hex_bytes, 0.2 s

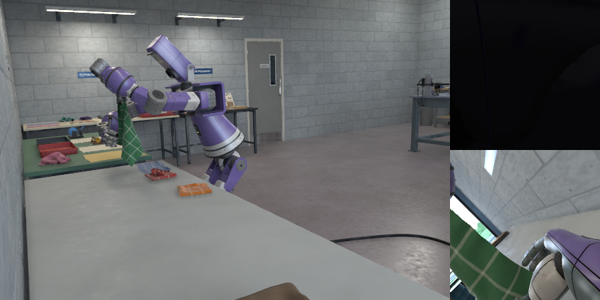R -550 262 1859, 89 26 -38, -39 0 -92, 52, tips 15 14 124, 21 81 125, 4 81 126, -13 81 122. L -514 74 1843, 6 97 23, -22 24 -95, 0, tips 15 -44 123, 22 -55 126, 4 -52 124, -13 -49 122. Base. Camera 1257, -1 18 98, 100 5 0

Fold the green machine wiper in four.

7FA7F082880080080074D800800800800800800800800800800800800800800800800800800FFF800800800800800800800800800800800800800800800
